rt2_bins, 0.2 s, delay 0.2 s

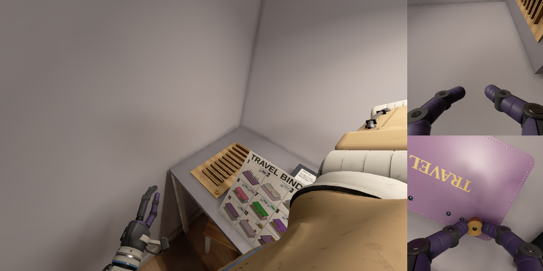R -90 -726 64, -1 0 -100, 81 59 -1, 14, tips 0 -16 146, 0 15 146. L 369 -109 229, 66 -75 0, 0 0 -100, 24, tips 0 20 146, 0 -20 146. Base. Head -40 39. Camera 77 -60 671, 59 -50 -63, -65 -76 0

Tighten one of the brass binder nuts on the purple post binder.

0 128 128 128 130 128 41 255 128 128 128 128 128 128 128 128 128 128 128 128 207 128 128 128 128 128 128 128 128 128 128 128
